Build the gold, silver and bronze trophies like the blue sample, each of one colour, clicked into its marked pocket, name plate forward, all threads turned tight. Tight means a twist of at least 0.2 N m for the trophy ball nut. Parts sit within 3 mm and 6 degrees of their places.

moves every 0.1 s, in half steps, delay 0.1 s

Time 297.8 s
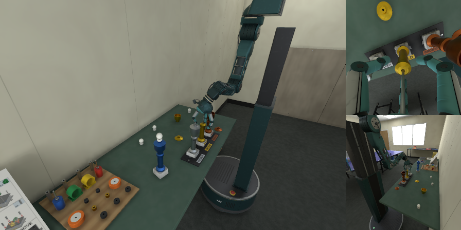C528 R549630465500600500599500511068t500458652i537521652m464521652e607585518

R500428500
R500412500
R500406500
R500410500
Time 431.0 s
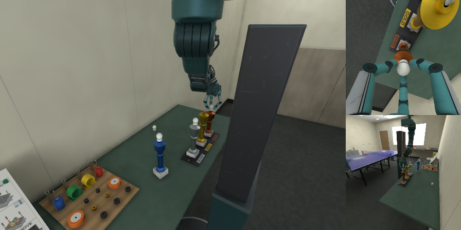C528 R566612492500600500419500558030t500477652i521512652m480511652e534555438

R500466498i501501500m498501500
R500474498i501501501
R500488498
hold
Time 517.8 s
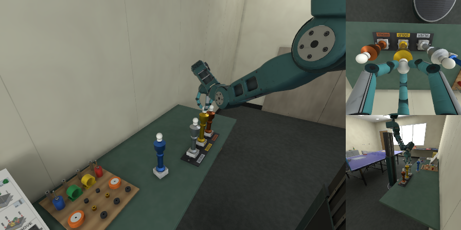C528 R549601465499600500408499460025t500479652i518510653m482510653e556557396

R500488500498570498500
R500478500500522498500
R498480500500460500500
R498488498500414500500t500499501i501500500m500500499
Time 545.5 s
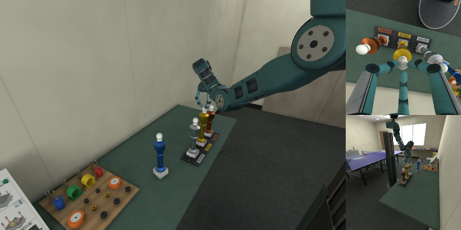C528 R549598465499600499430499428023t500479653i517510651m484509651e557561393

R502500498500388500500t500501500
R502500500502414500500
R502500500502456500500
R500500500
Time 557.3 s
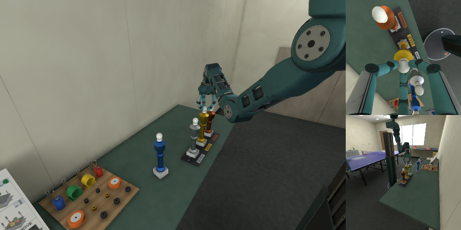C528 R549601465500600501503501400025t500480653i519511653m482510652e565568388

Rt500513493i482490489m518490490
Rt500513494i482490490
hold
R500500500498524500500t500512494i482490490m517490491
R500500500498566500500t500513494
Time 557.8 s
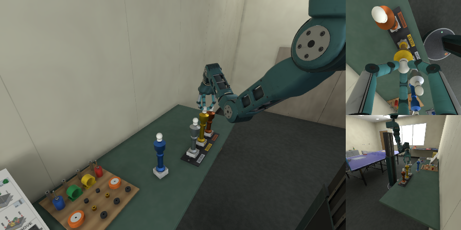C528 R549601465500600500501500400021t500481651i517510652m484509651e565568388

R500502500500598500500t500514493i481489488m518489489
R500502500500612500500t500516492i479488487m520488487
R498504498500614500500t500517491i477486485m522487486
R500504500498614498500t500518491i478487487
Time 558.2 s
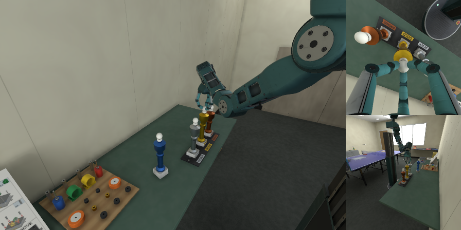C528 R549600465499600500438500421019t500482651i516509651m485508651e559564391

R500506500498614498500m520488488
R500506500498614500500
R502506498498590498500
R503508496498548498500i478486486m518489489
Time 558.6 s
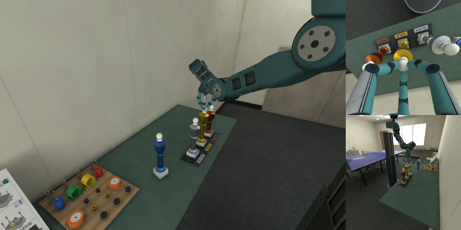C528 R549600465500600501401500488017t500482651i516509651m487507650e554551400

R501508496
hold
Ri478486486
R500506498i479486486m519489488
R500502498498502502500i479486486
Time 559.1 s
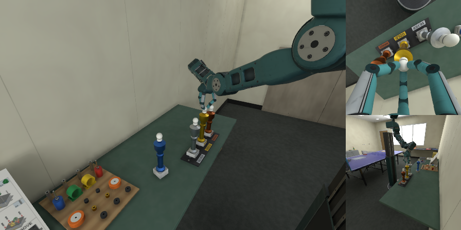C528 R549600465501600501400501500017t500483651i516509651m487508650e553546403

R498500498i479486486
Ri479485486
Ri479485486m518489488
Ri479485486m518489488
Ri479485486m518489488
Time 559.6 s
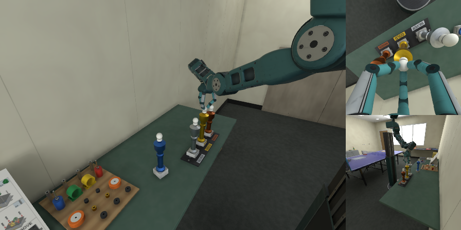C528 R549600465500600500400500500017t500483651i516509651m487508650e553546403

Rt500509496i489492494m510494495
Rt500501500i499500500m501500500
R501500496t500499500i501500500m499500500
Rt500499500i501501500m499501500
R500502498t500498499i502501499m499501499
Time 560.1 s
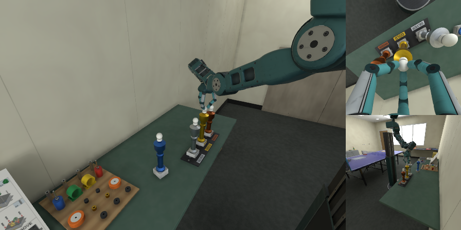C528 R549600465500600500400500500021t500481651i517510651m485509651e553546403

Rt500498500i503501500m499501500
Rt500490500i508505500m490506500
Rt500484501i513507501m482510501
Rt500481501i516509501m480512501
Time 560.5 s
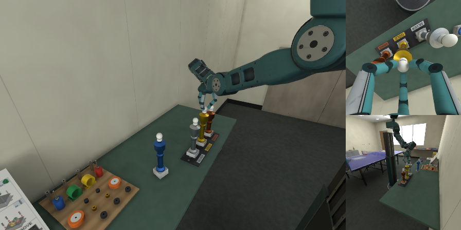C528 R549600465500600500400500501033t500474651i522513651m479512651e553546403

Rt500481501i517510501m482510501
Rt500482501i517510501m485509501
Rt500482500i517510500m485509500
Rt500487500i513508500m488507500
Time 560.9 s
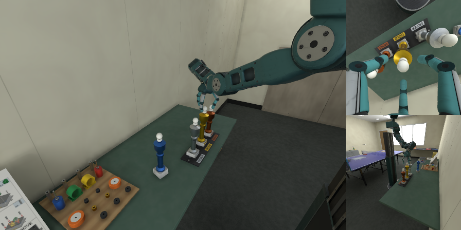C528 R549600465500600500400500501087t500447653i544526653m455526653e553546403

hold
hold
hold
R500490500498500498500
R500472500496500497500
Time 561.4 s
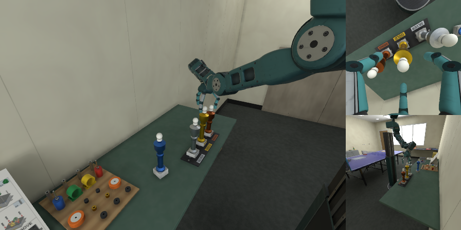C528 R549600465500600500400500501104t500440653i552530653m448530652e553546403

R502462502494500497500
R506466503494500497500
R519470507494504497500
R539474512496508499500
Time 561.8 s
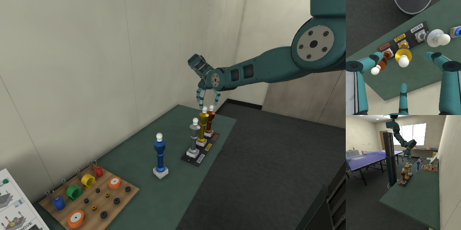C528 R549593465502600497400502501104t500440653i552530653m448530652e553541405

R562480518498512500500
R584492517500514500500
R597502515502518500500
R601510512504520499500
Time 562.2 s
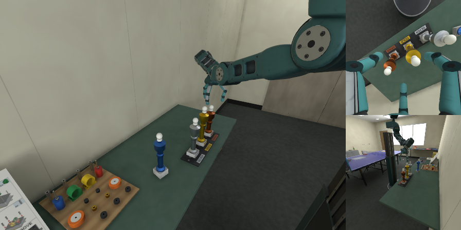C528 R561589468502600495400503508104t500440653i552530653m448530652e559537409

R598514509504518499500
R590514506506516499500
R574512503506514499500
R555510500504512499500
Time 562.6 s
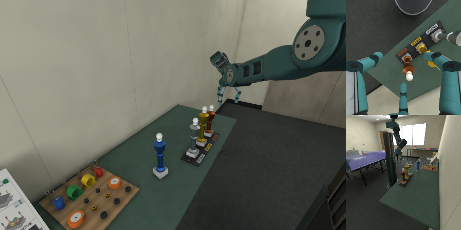C528 R582592471502600498402502521104t500440653i552530653m448530652e570540410

R534506501
R514502500
hold
hold
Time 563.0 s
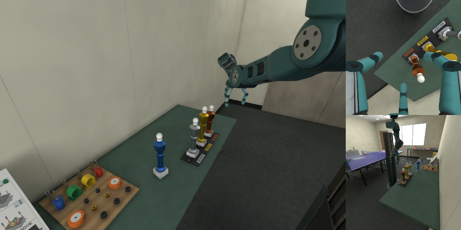C528 R590593471502600499404502527104t500440653i552530653m448530652e575541410

hold
hold
hold
hold
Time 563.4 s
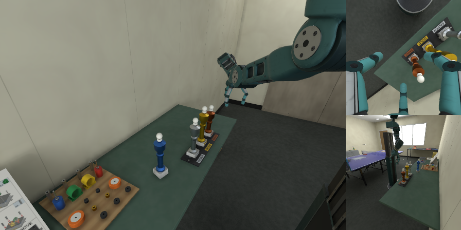C528 R590593471502600499404502527104t500440653i552530653m448530652e575541410

hold
hold
hold
hold
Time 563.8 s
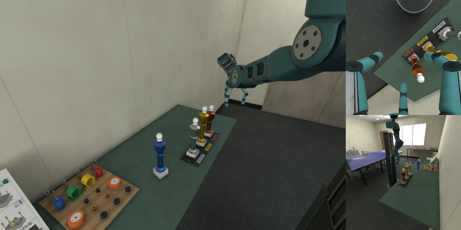C528 R590593471502600499404502527104t500440653i552530653m448530652e575541410

hold
hold
hold
hold
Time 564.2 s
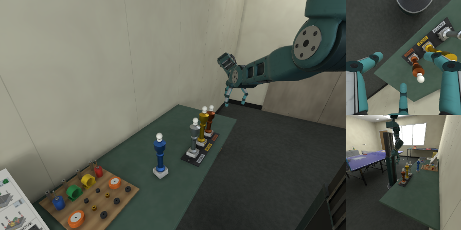C528 R590593471502600499404502527104t500440653i552530653m448530652e575541410

done
